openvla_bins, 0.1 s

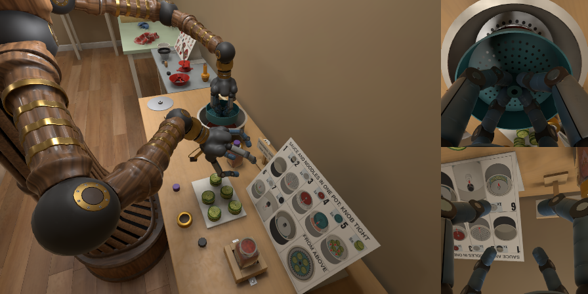R 79 43 841, 74 43 51, 40 -90 19, 100, tips 0 -60 179, 59 0 179, 0 60 179, -60 0 179. L 10 -183 1112, -3 73 69, 82 -37 43, 15, tips 0 18 177, 19 0 177, 0 -17 176, -17 0 177. Base. Camera 804, 3 -73 -69

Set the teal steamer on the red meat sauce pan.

128 128 128 128 128 128 131 128 128 128 128 128 128 128 128 128 128 128 128 128 128 128 128 128 128 0 128 128 128 127 128 127 129 127 128 128 129 128 128 128 128
